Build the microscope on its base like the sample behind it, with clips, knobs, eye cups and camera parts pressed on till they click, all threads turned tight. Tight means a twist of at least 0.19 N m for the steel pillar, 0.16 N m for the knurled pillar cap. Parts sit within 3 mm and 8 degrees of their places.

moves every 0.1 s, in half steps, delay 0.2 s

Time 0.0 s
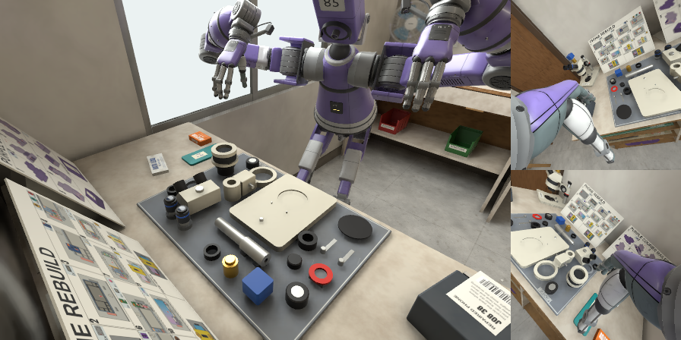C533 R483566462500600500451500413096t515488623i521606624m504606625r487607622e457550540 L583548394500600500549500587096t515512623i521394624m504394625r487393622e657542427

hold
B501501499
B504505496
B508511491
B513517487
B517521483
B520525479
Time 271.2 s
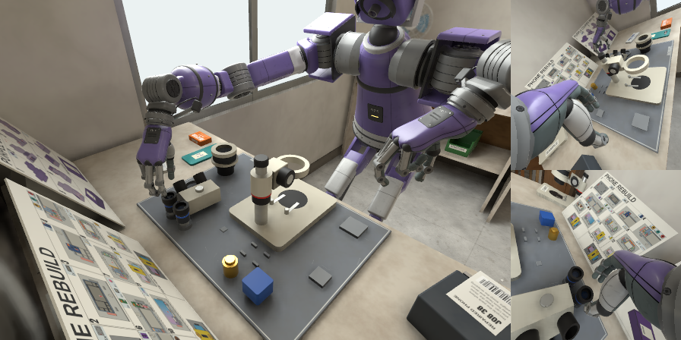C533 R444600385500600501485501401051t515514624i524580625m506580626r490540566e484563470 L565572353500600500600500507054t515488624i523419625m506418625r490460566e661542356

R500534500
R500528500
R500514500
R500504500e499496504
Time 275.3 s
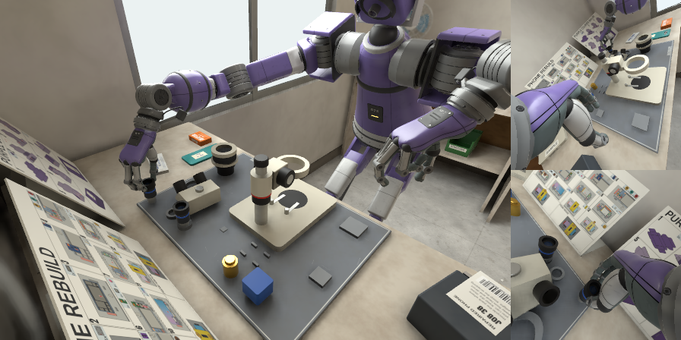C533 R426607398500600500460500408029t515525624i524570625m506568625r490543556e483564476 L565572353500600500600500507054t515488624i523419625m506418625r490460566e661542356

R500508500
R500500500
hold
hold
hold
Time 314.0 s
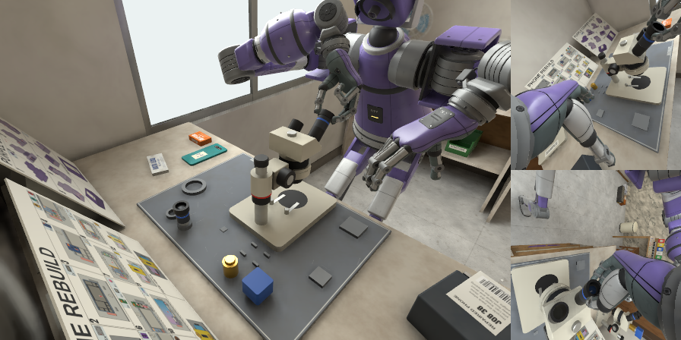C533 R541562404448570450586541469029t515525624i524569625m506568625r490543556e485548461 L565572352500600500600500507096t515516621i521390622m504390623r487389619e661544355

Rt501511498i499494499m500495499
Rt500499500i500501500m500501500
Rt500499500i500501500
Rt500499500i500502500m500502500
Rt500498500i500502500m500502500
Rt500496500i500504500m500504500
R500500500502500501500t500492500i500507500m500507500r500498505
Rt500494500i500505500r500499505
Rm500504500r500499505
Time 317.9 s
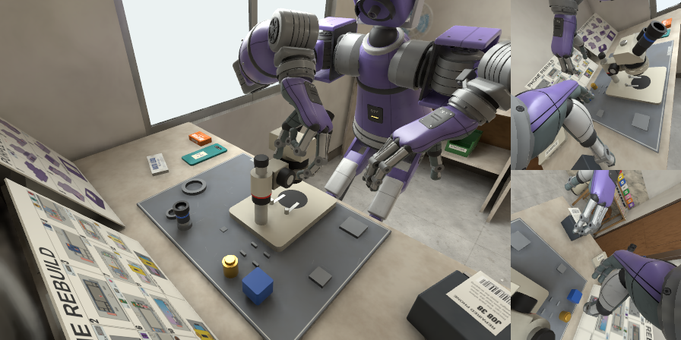C533 R510566352464592486557510419051t515514624i524579625m506580625r490540566e497550442 L565572352500600500600500507096t515516621i521390622m504390623r487389619e661544355

R405544527501530481500e471520540
R405544540501530481500
R407544545500528483500
R408544548500528483500
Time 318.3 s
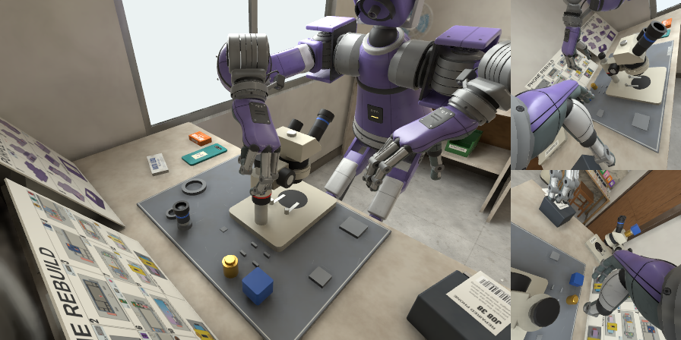C533 R491575355475597493538503408051t515514624i524579625m506580625r490540566e492554450 L565572352500600500600500507096t515516621i521390622m504390623r487389619e661544355

R409544546501528481500
R406546547501528481500
R408546548500528483500
R421540542502526484500
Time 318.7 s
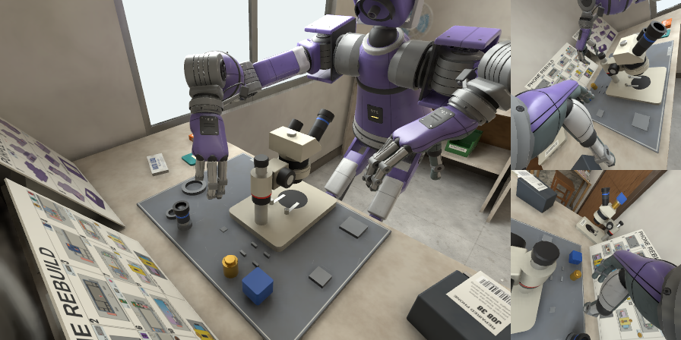C533 R471585366489599498517500401051t515514624i524579625m506580625r490540566e488560458 L565572352500600500600500507096t515516621i521390622m504390623r487389619e661544355

R432536536502526484500
R452534524502516490500
R473530513501506498500
R487520506
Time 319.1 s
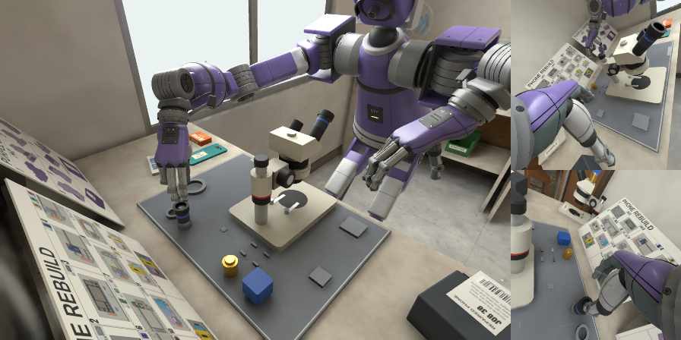C533 R455594374501600500498500400051t515514624i524579625m506580625r490540566e487562462 L565572352500600500600500507096t515516621i521390622m504390623r487389619e661544355

hold
hold
R503512499499498502500
R505526498
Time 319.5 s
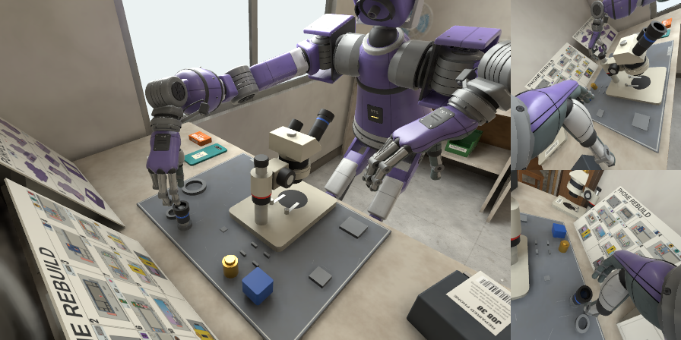C533 R452597376501600500497500400051t515514624i524579625m506580625r490540566e487562462 L565572352500600500600500507096t515516621i521390622m504390623r487389619e661544355

R505536498
R503536497
R502534501
R500526500499500502500
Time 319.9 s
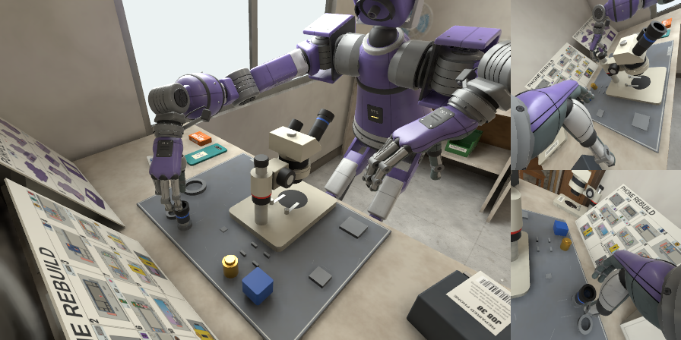C533 R453603375501600500498500400051t515514624i524579625m506580625r490540566e488566462 L565572352500600500600500507096t515516621i521390622m504390623r487389619e661544355

R500514500
R500504500
hold
Rt500503500i500497500m500497500
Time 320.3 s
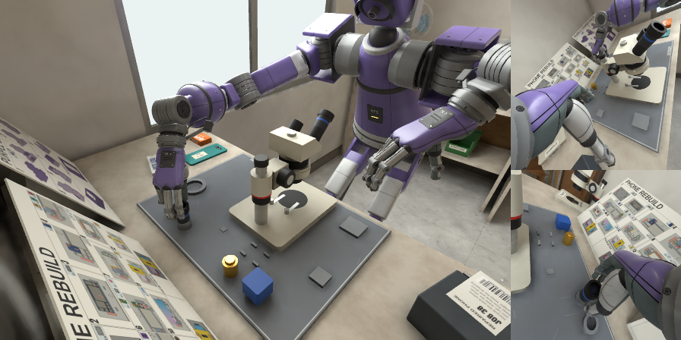C533 R453608375500600500498500400051t515514624i524579625m506580625r490540566e488568463 L565572352500600500600500507096t515516621i521390622m504390623r487389619e661544355

Rt500505500i500495500m500495500
Ri500495500m500495500
Rt499505500i500495500m500495500
Rt499504500i500495500m500495500
Rt500504500i500495500m500495500
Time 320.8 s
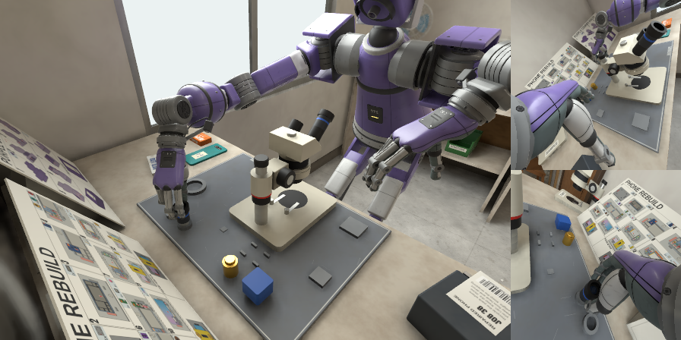C533 R453608375500600500498500400040t515519624i524574625m506574625r490540566e488568463 L565572352500600500600500507096t515516621i521390622m504390623r487389619e661544355

Rt500504500i500495500m500495500
Rt500501500i500497500m500495500
Rt501506499i499497499m500498499
Rt502518496i499492498m500493498r500500498
